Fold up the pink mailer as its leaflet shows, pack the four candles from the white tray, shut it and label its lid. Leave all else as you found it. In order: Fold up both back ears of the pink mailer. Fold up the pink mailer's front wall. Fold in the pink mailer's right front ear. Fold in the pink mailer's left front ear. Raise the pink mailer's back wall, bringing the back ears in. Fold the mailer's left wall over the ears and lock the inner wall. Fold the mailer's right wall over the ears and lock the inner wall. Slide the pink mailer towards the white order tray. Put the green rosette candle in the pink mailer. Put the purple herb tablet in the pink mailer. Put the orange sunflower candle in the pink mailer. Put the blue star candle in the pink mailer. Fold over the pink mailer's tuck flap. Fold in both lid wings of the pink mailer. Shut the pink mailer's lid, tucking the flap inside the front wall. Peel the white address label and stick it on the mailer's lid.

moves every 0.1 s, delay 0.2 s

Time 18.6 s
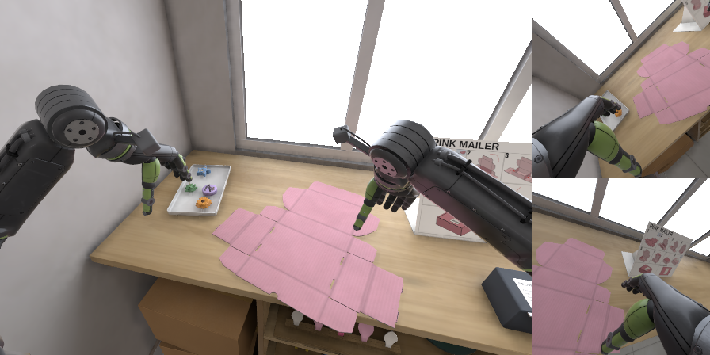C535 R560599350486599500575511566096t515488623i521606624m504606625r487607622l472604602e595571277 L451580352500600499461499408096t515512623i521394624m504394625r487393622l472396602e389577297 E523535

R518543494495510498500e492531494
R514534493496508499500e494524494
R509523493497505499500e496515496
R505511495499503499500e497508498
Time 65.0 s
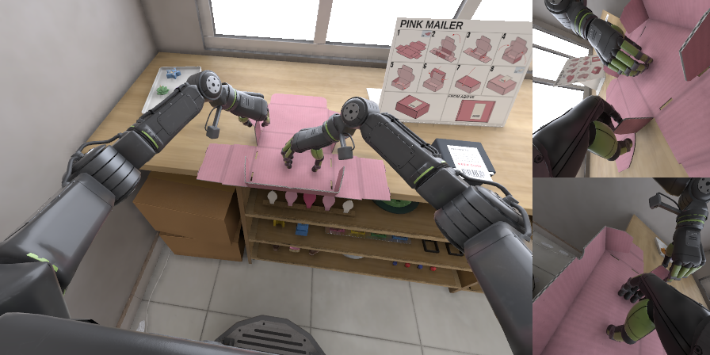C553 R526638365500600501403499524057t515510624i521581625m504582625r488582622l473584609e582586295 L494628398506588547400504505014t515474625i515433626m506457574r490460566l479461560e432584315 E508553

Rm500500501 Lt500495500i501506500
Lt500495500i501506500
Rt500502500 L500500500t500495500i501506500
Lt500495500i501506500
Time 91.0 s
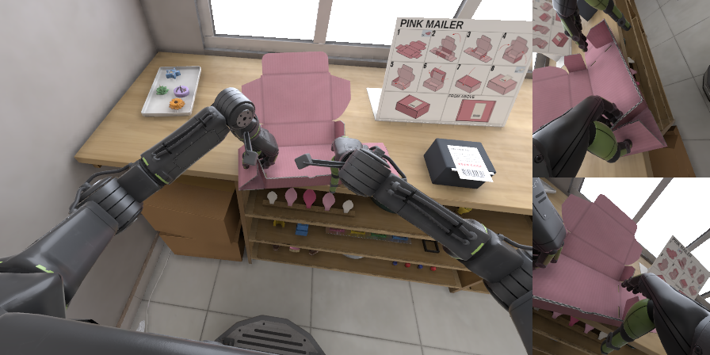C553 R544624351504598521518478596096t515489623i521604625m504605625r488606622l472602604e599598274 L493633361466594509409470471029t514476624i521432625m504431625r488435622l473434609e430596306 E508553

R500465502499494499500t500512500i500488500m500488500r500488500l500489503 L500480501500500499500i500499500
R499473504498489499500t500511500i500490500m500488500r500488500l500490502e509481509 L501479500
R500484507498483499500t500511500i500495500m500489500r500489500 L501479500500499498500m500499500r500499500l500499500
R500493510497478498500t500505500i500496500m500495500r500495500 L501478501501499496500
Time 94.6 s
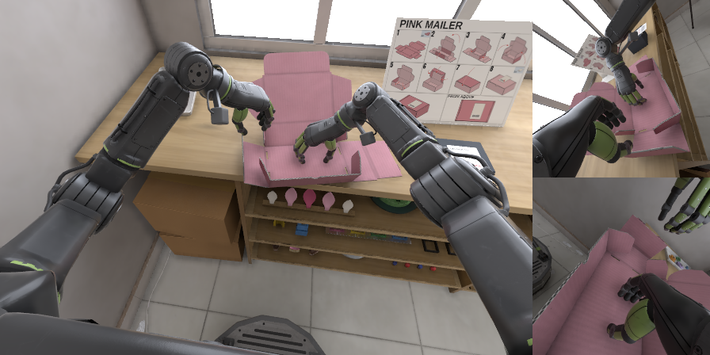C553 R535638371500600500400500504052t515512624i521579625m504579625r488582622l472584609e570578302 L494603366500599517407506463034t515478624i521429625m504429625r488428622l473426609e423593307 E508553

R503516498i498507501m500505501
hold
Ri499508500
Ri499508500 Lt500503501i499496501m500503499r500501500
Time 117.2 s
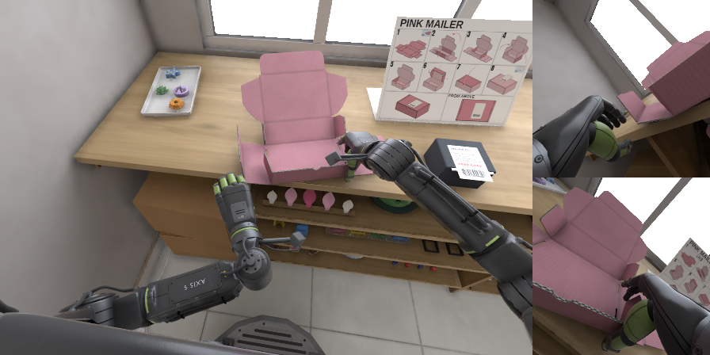C553 R555632364499598521500479598092t515491623i521606624m504589627r488607621l472604602e603598270 L483632339478564573519577438030t515476624i521430626m504431625r487430622l472428609e425624264 E508553

Rm500510498
R499499500t500498500
hold
hold
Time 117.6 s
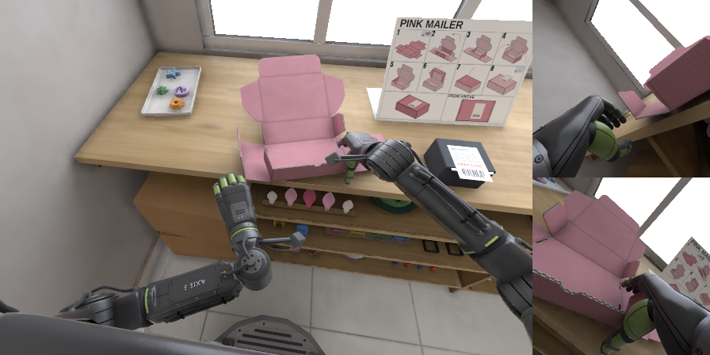C553 R555633364499598521500479598096t515487623i521606624m504606625r488607621l472604602e603598270 L483632339478564573519577439030t515476624i521430626m504431625r487430622l472428609e425624264 E508553

hold
Rt500501500 L497501512502500493500e498497507
L496503524504500486500
Rr500500501 L496502528504500486500
L499500525503500489500t500501500i500499499m500499500r500499500l500499500
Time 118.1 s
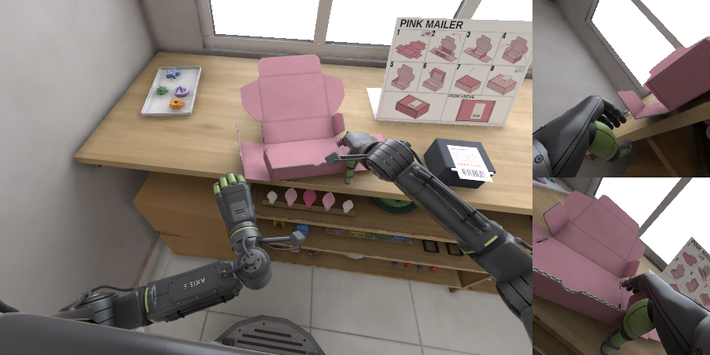C553 R555633364499598521500479598096t515487622i521606624m504606625r488607621l472604602e603598270 L482632343482564575524576440030t515476624i521430626m504431625r487430622l472428609e424623266 E508553

Rt500502501 L503495520501500494500
Rr500498501 L506490516499501498500t500504500i500496500m500496500r500496500l500496500
L509486511496502502500
Rt499500500r500498500 L511483507493502505500t501506500i500494500m500494500r500494500l500494500
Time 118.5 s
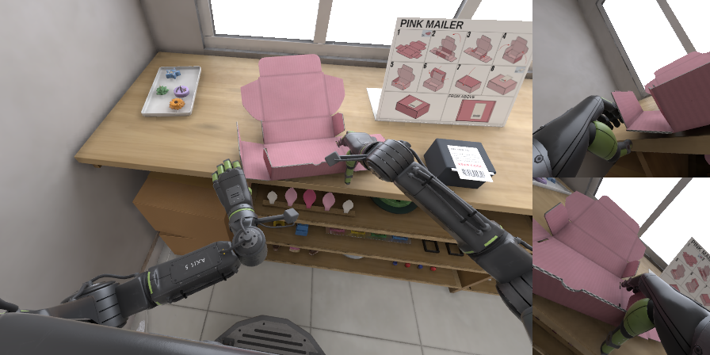C553 R555633364499598521500479598096t515488623i521606624m504606625r487608622l472604602e603599270 L483632354491564576534574442032t514477624i521430625m504430625r487429622l472427609e427622270 E508553

L513483507489503507500t501506500i500494500m500494500r500494500l500495500e511495518
Rt500499500 L514484509486505507500e511493522
L515486510483507505500e512492522
L515487510481509503500t500505500i500496500m500495500r500496500l500495500
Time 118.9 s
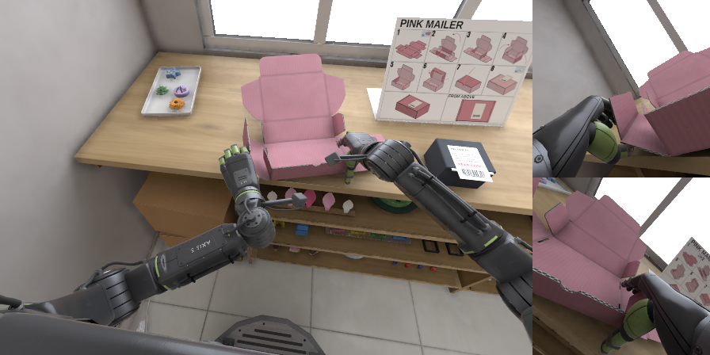C553 R555633364499598521500479598096t515489623i521606624m504606625r488606622l472604602e603599270 L488626358488573568526568431046t515483624i521423625m504423625r487422622l472420609e431620278 E508553

L515489510481511501500t500505500r500496500
L515492509482514500500t501507500i500495500m500495500r500495500l501495500
L513495508484517499500t501505500
Rr500501500 L511497507487521499500
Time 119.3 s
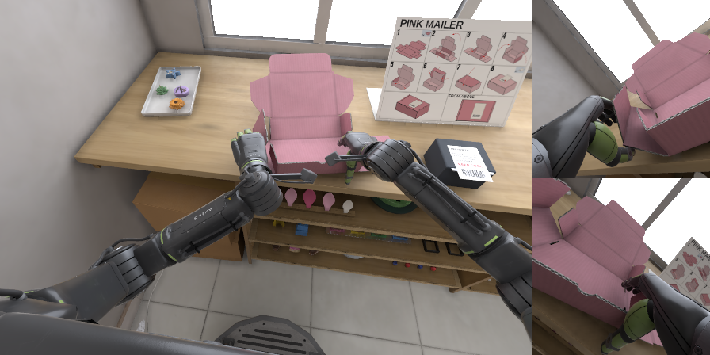C553 R555633364499598521500479598096t515488623i521606624m504606625r488606622l472604602e603598270 L495622362494588547511547412056t514489624i521418625m504418625r487418622l472415609e435616287 E508553

L508498505491523500500t500499500
L507499503493525500500t500497500i501500500r500502500l500502500e478485512
L506500501495526500500t500492500i500503500m500501500e476484511
L505500501496526501500t500487500i500506500m500503500e478484510
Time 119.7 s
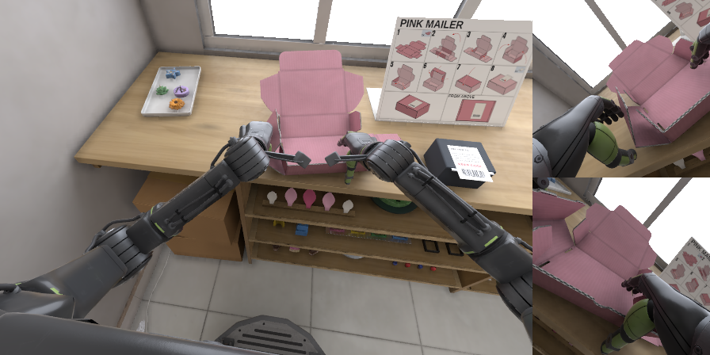C553 R555633364499598521500479598096t515488623i521606624m504606625r487607622l472604602e603599270 L501621364505595530481531407061t515492624i521416625m504416625r487416622l473413609e429610292 E508553

L505500500497526501500t501483499i500509500m500505500e480483510
L505500500498526500500t500503500i500499500m500501500
L504500499499526500500
L504500499499526500500t499502500i500503500m500505500r500505500l500504500
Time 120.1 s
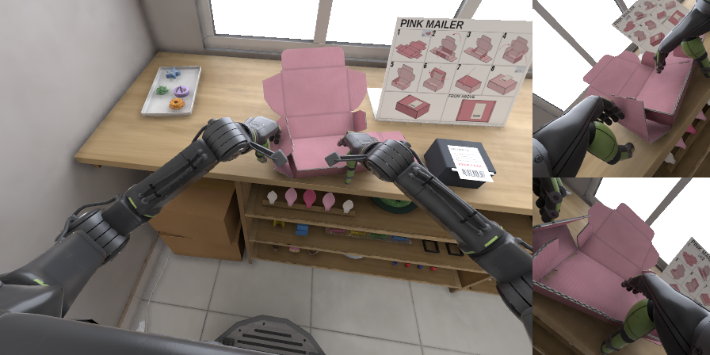C553 R555633364499598521500479598096t515488623i521606624m504606625r487607622l472604602e603599270 L504622364514597521445525420041t516477624i521423625m504419625r487417622l473415609e420603297 E508553

L502499499499526499500i500505500m500505500
L500500499500526498500t500496500m500505500r500505500
L500499499501527497500t500501500i501500500m500499500r500505500l500505500
L499499499501527497500t500495500i500503500m500501500
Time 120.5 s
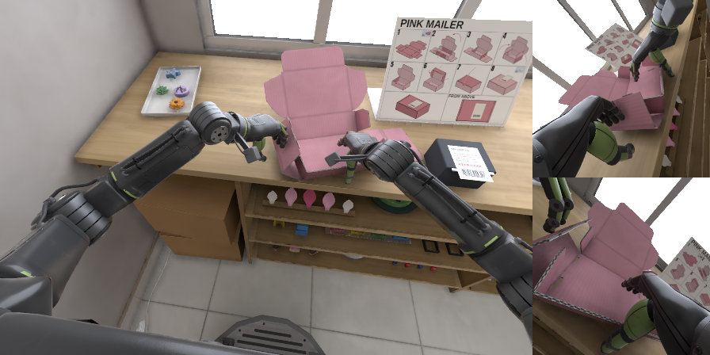C553 R555633364499598521500479598096t515488623i521606624m504606625r487607622l472604602e603598270 L505622364521597513419525447042t515481624i521425625m504423625r487422622l473419609e416595301 E508553

L499499499501526497500t501487498i500507499m500503500
L500499498501524497500t502479496i500511498m500506499
L501499498501516498500t501484496m500506499
Lt499510502i500494501m500500501
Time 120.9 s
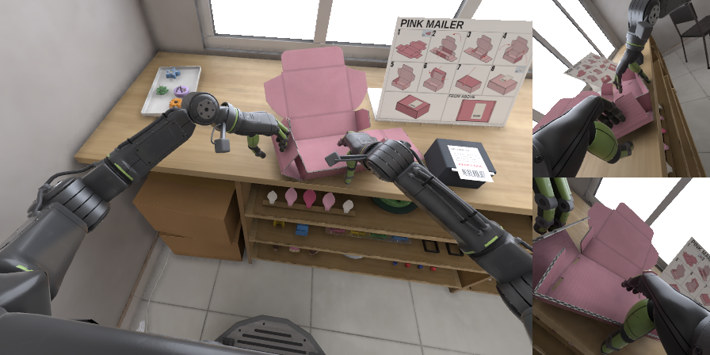C553 R555633364499598521500479598096t515488623i521606624m504606625r487607622l472604602e603598269 L505622364529596505406529482030t516473623i521430625m504426625r487426622l473424609e420593305 E508553

hold
L499499498m500496501
Rt500506501i500497501m500496500r500496500l500498501 L499498499t500507501i500496501m500496501r500499500l500499500
R500498497501498500500t500509501i500495501m500495500r500495500l500497502 L499488499t500510500i500492500m500490500r500492500l500493500
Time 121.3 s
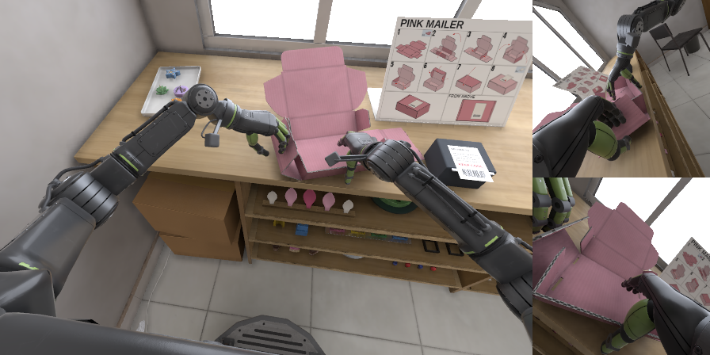C553 R555633363499598521500479598096t515488623i521606624m504606625r487607622l472604602e603598269 L505622364530595503405530492034t515477624i521428625m504428625r487426622l473424610e421592306 E508553

R501497494503497500500t500508501m500495500r500495500 L499475499
R501497492503497500500t500506500i500494500m500495500r500495500 L498469499m500495500
R501497491503496500500t500506500i500494500m500495500r500495500l501497502 L498470498499500501500i500498500m500499500
R501496492504496500500t500505500i500494500m500495500r500495500l501496502 L498475499499499504500
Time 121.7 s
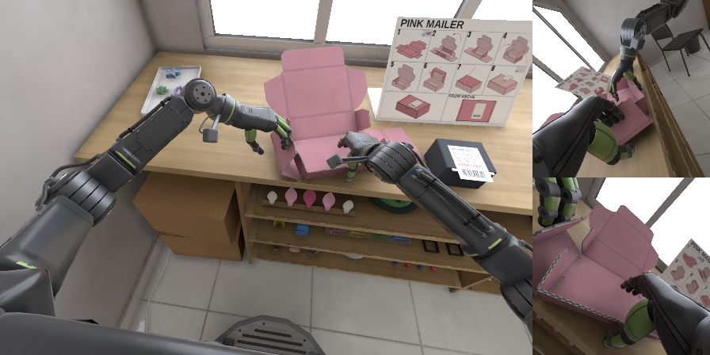C553 R555632362499597523497477597089t515497624i521601625m504601625r488602622l472602604e605598267 L504615364530595503405530492052t515486624i521420625m504418626r487419622l473417610e419589307 E508553

R501497492504496500500t500506500i500494500m500495500r500495500 L498479501499498507500l500499500
R500497492503496500500t500507500i500494500m500495500r500495500l500498501 L499486502499497510500
R501497492503496500500t500507500i500494500m500495500r500495500l500497502 L500491503498497513500
R501497492503496501500t500506500i500494500m500495500r500495500l500496502 L501495504498496514500
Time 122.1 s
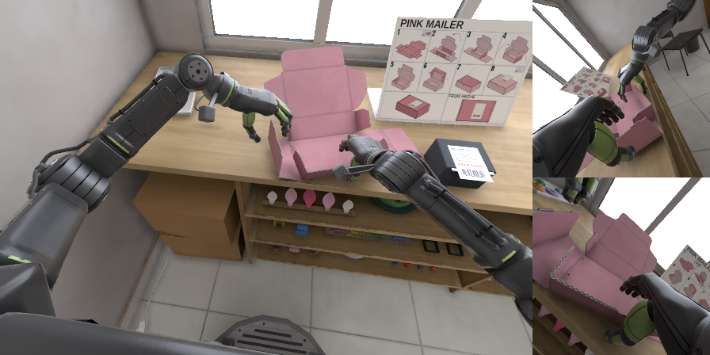C553 R556631359497596528491471595075t515504624i521592625m504594625r488595622l473598606e608598263 L503606364522597502403523489054t515488624i521419625m504418626r487418622l473416610e420583311 E508553

R501497492503497501500t500505500i500494500m500495500r500495500l500496502 L501496504498496515500
R501496492503497500500t500504500i500494500m500495500r500495500l500495502 L500498502499497511500
R501496492503496500500t500504500i500495500m500495500r500495500
R500497495i500495500m500495500r500495500l500496501
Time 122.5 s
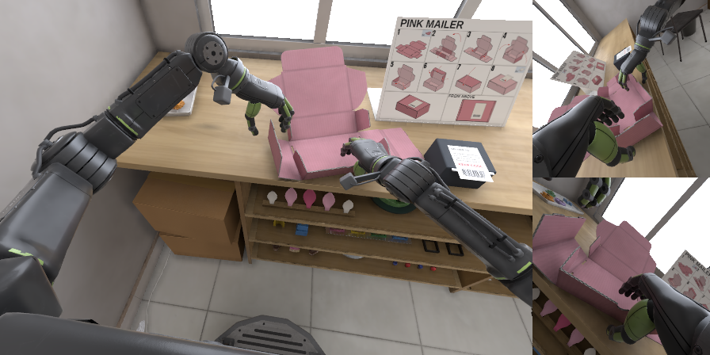C553 R556630356495594533486467593060t515511624i521585625m504588625r488589622l472593608e611597258 L503604366501600500401501483054t515488624i521419625m504418626r487418622l473416610e425575316 E508553

R499498498501499500500t500503500i500495500m500495500r500495500l500496500
Rt500503500i500495500m500495500r500495500l500496500
Rt500503500i500495500m500495500r500495500l500496500
Rt500503500i500495500m500495500r500495500l500495500
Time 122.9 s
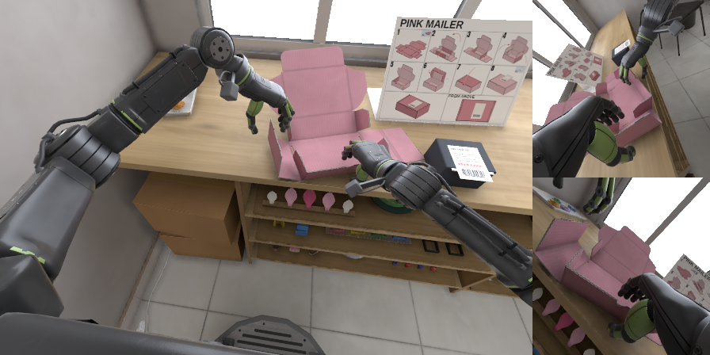C553 R556629355494594535483465592050t515515624i521578625m504582625r488582622l473586609e612597257 L503604366500600500402500483054t515488624i521419625m504418626r487418622l473416610e425575316 E508553

Rt500499500i500495500m500495500r500495500l500495500
Ri500495500m499495500r500495500l500496500
Ri500495500m499495500r500495500l500496500
Ri500495500m500495500r500495500l500496500 L499498499
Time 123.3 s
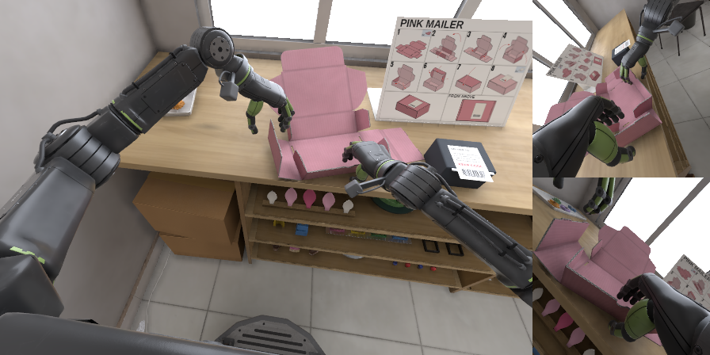C553 R556629355494594535483465592042t515517624i521572625m504576625r488576622l473580609e612597257 L503604366500600500402500483054t515488624i521419625m504418626r487418622l473416610e425575316 E508553

Ri500495500m500495500r500495500l500496500 L499498498
Ri500495500m500495500r500495500l500496500 L499498497
Ri500495500m500495500r500495500l500495500
Ri500495500m500495500r500495500l500495500 L499499499
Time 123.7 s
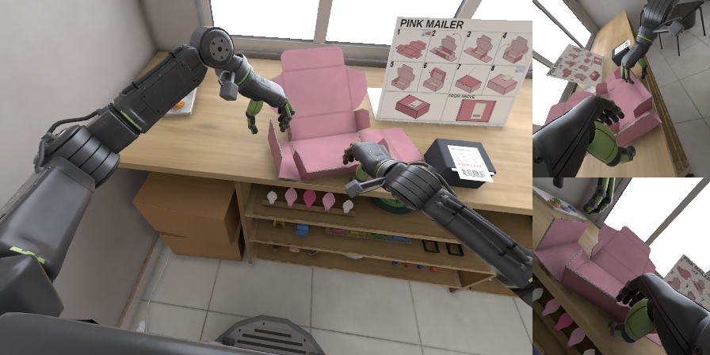C553 R556630355494594535483465592037t515515624i521566625m504569625r488570622l472575609e612597257 L502604366500600500402500483054t515488624i521419625m504418626r487418622l473416610e425575316 E508553

Ri500495500m500495500r500495500l500495500
Ri500495500m500495500r500495500l500495500
Ri500495500m500495500r500495500l500495500
Ri500495500m500495500r500495500l500495500
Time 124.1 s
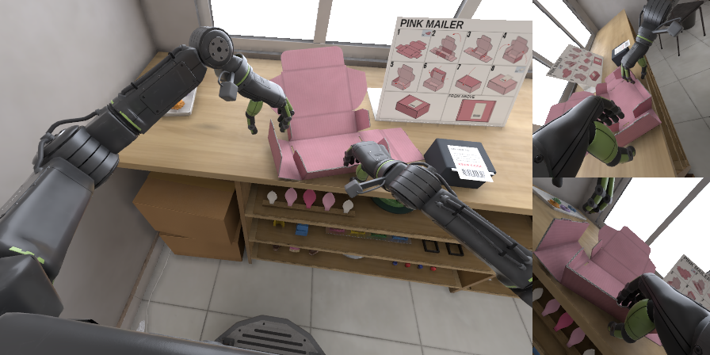C553 R556629355494594535483465592031t515515624i521559625m504563625r488563622l472569609e612597257 L502604366500600500402500483054t515488624i521419625m504418626r487418622l473416610e425576316 E508553

Ri500495500m500495500r500495500l500495500
Ri500495500m500495500r500495500l500494500
Rm500495500r500495500l500494500
Rm500495500r500495500l500494500
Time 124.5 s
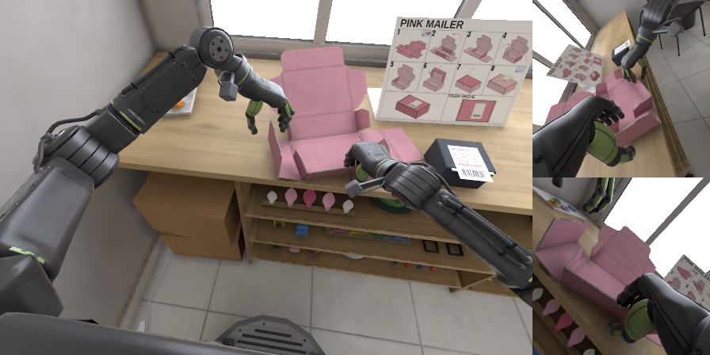C553 R556629355494594535483465592025t515515624i521554626m504557625r488557622l472563609e612597257 L502604366500600500402500483054t515488624i521419625m504418626r487418622l473416610e425576316 E508553

Rt500509500i500497499m500500499r500493500l500490500
Rt500515498i499494497m500500498
Rt501521496i499491496m500498498
Rt502523494i499488495m501493498r500498499l501497500
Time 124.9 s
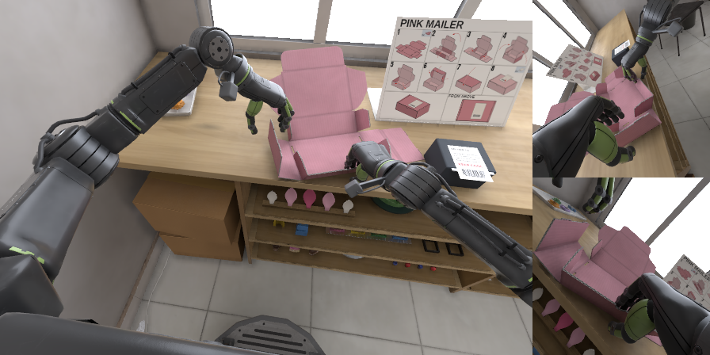C553 R556629355494594535483465592017t515520624i521550625m504553625r488550622l471553610e612597257 L502604366500600500402500483054t515488624i521419625m504418626r487418622l473416610e425576316 E508553

hold
Rt501515496i498488495m500494499r500499500
Rt501516495m500496499
Rt501518494i497488494m500494499
